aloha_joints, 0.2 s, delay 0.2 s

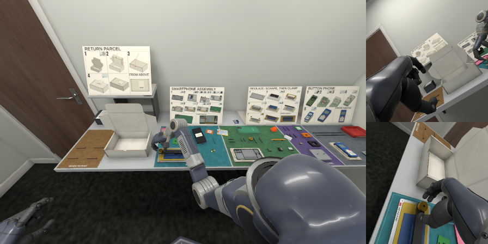R joints 3 32 2 79 26 -86 -46, 566 -153 67, 0 0 -100, 71 70 0, 34, tips 15 23 124, 24 72 125, 6 71 125, -10 40 66, -22 39 60. L joints 23 4 32 100 91 -92 -77, 430 280 173, 65 -51 -57, -45 35 -82, 42, tips 15 -8 118, 15 -86 119, 7 -44 74, -10 -40 66, -21 -39 60. Torso joints 645. Base. Head -30 40. Camera 107 -42 663, 66 -38 -64, -50 -87 0
[0.393, 0.065, 0.550, 1.745, 1.582, -1.604, -1.340, 0.44, 0.015, -0.008, 0.118, 0.015, -0.086, 0.119, 0.007, -0.044, 0.074, -0.010, -0.040, 0.066, -0.021, -0.039, 0.060, 0.058, 0.560, 0.031, 1.379, 0.460, -1.495, -0.800, 0.35, 0.015, 0.023, 0.124, 0.024, 0.072, 0.125, 0.006, 0.071, 0.125, -0.010, 0.040, 0.066, -0.022, 0.039, 0.060, 0.645, 0.000, 0.000, 0.000, -0.524, 0.699]

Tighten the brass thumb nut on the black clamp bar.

[0.393, 0.065, 0.550, 1.745, 1.582, -1.604, -1.340, 0.44, 0.015, -0.008, 0.118, 0.015, -0.086, 0.119, 0.007, -0.043, 0.073, -0.010, -0.040, 0.066, -0.021, -0.039, 0.059, 0.101, 0.634, 0.013, 1.253, 0.573, -1.577, -1.044, 0.36, 0.015, 0.022, 0.124, 0.024, 0.072, 0.125, 0.007, 0.071, 0.125, -0.010, 0.040, 0.066, -0.021, 0.039, 0.060, 0.645, 0.000, 0.000, -0.001, -0.521, 0.699]
